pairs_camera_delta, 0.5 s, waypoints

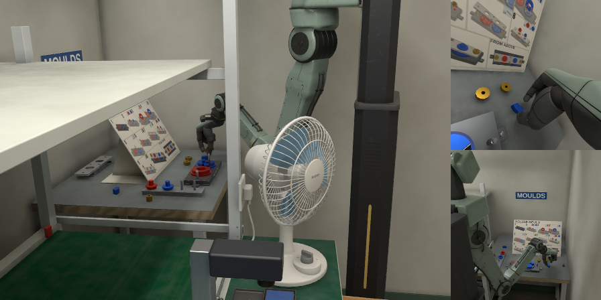R -82 0 1929, 0 95 32, -54 -27 80, 16, tips 20 32 148, 20 81 150, 8 52 89, -13 49 80. Base. Camera 1371, -3 -96 -27

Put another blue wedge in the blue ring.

position x=+0 y=+18 z=+5 rotation rx=+0.1 ry=-0.1 rz=+0.4 grip=-6 thumb thumb_x=+0 thumb_y=+4 thumb_z=+0 index index_x=+1 index_y=-5 index_z=+0 middle middle_x=+0 middle_y=+0 middle_z=+0 ring ring_x=+0 ring_y=+0 ring_z=+0
